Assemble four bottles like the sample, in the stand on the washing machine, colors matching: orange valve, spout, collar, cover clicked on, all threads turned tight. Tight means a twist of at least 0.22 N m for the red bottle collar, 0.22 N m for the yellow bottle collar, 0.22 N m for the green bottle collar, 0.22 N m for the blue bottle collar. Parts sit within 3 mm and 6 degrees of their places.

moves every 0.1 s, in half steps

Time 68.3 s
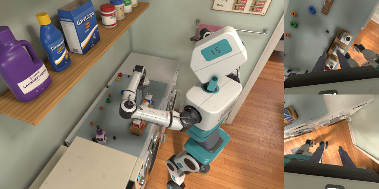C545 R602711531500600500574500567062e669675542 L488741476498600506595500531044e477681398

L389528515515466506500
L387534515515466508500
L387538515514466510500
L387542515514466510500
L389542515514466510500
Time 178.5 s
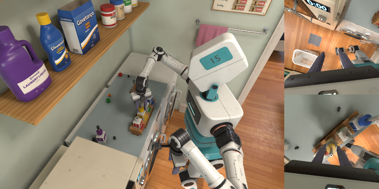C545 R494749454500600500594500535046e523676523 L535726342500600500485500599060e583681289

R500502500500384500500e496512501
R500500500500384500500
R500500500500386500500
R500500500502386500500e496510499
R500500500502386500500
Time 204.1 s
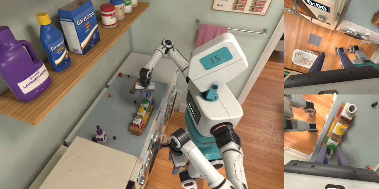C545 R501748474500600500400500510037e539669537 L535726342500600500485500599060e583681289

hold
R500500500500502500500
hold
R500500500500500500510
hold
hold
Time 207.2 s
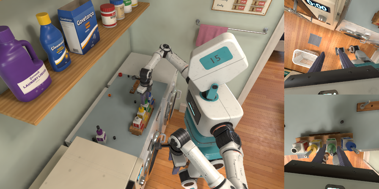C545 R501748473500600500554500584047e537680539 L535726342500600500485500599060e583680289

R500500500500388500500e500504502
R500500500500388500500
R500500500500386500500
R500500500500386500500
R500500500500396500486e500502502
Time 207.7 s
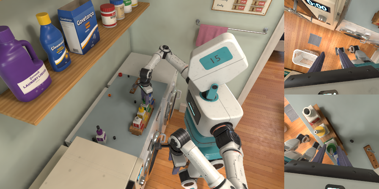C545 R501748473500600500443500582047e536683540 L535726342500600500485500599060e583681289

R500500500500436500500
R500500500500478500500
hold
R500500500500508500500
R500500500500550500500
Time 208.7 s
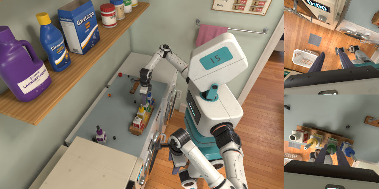C545 R501748473500600500533500594037e536681539 L535726342500600500485500599060e583681289

R500500500500616500500
R500500500500616500500
R500500502500614500500e502490498
R500500502500614500500
R500500500502614500500
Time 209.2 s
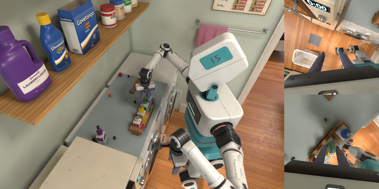C545 R501749473500600499599500513037e537679539 L535726342500600500485500599060e583680289

R500502500502610500500e502488498
R500500502500582500500
R500500502500552500500
R500500502502540500500
R500500500502538500500
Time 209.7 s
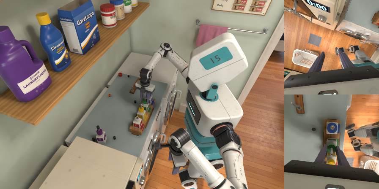C545 R501749473500600500588500452037e537677539 L535726342500600500485500599060e583681289

R500500500502538500500
R500500500500544500500
R500500502500570500500e504490499
R500500502500592500500
R500500500502578500500
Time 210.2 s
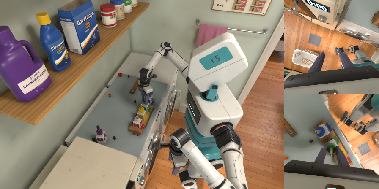C545 R501749473500600499542499409037e538676539 L535726342500600500485500599060e583681289

R500500500502554500500
R500500500500542500500
R500500502500538500500
R500500502500536500500e504490499
R500500500502542500500
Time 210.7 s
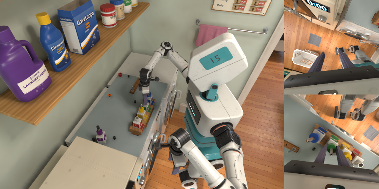C545 R501749473500600499508499400037e538675539 L535726342500600500485500599060e583681289

R500500500502570500500
R500500500502594500500
R500500502500580500500
R500500502500552500500
R500500500502540500500e501488496
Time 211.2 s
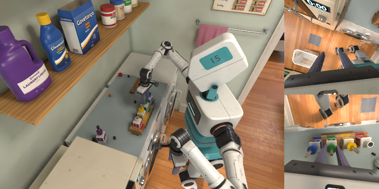C545 R500749473500600499445499416037e538674538 L535726342500600500485500599060e582681289

R500500500502538500500
R500500500502538500500
R500500502500544500500
R500500502500570500500
R500500500502598500500e501484494
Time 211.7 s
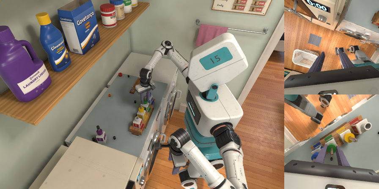C545 R500749473500600499413500451037e539672538 L535726342500600500485500599060e583681289

R500500500502612500500
R500500500502606500500
R500500500500566500500
hold
hold
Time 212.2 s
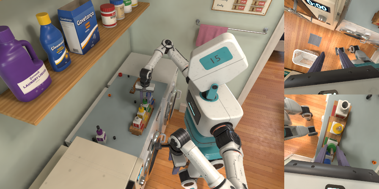C545 R500749473500600500402500521037e539670537 L535726342500600500485500599060e583681289

hold
R500500500500500500510
R500500500500500500509
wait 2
R500500500500474500500
R500500500500428500500e498502500
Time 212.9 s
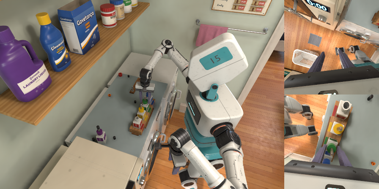C545 R500749473500600500402500518046e539670537 L535726342500600500485500599060e583681289

R500500500500396500500
R500500500500386500500
R500500502500386500500
R500500502500386500500e498508502
R500500500500386500500
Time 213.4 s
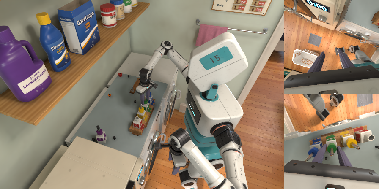C545 R500749474500600500431500427046e538673538 L535726342500600500485500599060e583680289

R500500498500386500500
R500502500500384500500e498510502
R500500500500384500500
R500500500500386500500
R500500500498386500500e501508504
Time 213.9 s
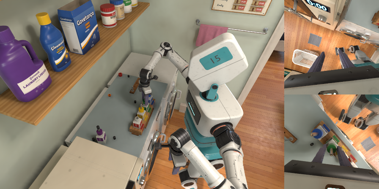C545 R501749473500600501544500410046e537676538 L535726342500600500485500599060e583681289

R500500500498386500500
R500500500500386500500
R500500500500386500500
R500500500500386500500e498504498
R500500500500386500500
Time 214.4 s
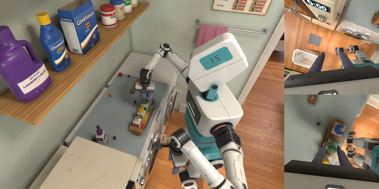C545 R500749474500600500600500499046e537678539 L535726342500600500485500599060e583681289

R500500500500384500500
R500500500500386500500e498506500
R500500500500386500500
R500500500500386500500
R500500500500386500500e498506500
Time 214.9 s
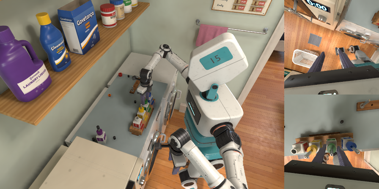C545 R501749473500600500546500589046e536681539 L535726342500600500485500599060e583681289

R500500500500386500500
R500500500500384500500
R500500500500384500500e498506498
R500500500500386500500
R500500500500412500487
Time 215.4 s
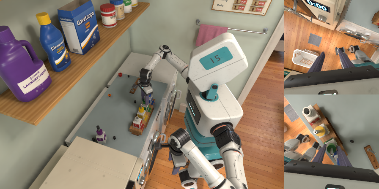C545 R501749473500600500442500581046e536683540 L535726342500600500485500599060e583681289

R500500502500458500500
hold
hold
hold
hold
R500500500500528500500e499494496
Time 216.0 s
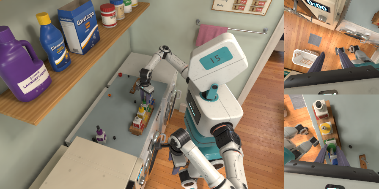C545 R501749474500600500430501571037e536683540 L535726342500600500485500599060e583681289

R500500500502574500500
R500500500502604500500e502488500
R500500500500612500500
R500502500500614500500
R500500500500614500500e502492500
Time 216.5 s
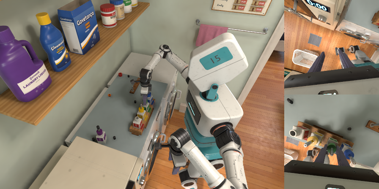C545 R501749473500600500522500598037e536681540 L535726342500600500485500599060e582681289

R500500500500614500500
R500502500502616500500
R500502502502616500500e502490498
R500500502500614500500
R500500502500614500500
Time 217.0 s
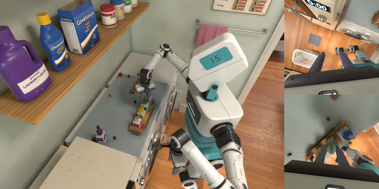C545 R501749473500600500597500525037e537679539 L535726342500600500485500599060e583681289

R500502502502614500500e502490500
R500502502502614500500
R500502500502614500500
R500502500500616500500e501488496
R500500502500616500500
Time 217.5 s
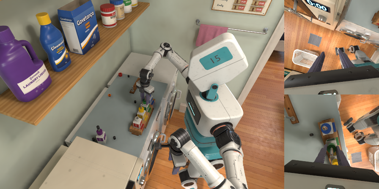C545 R501749473500600500566500425037e537677539 L535726342500600500485500599060e583681289

R500500502500614500500
R500502500500614500500e501488496
R500502500502614500500
R500500500502614500500
R500500500500614500500e503488497
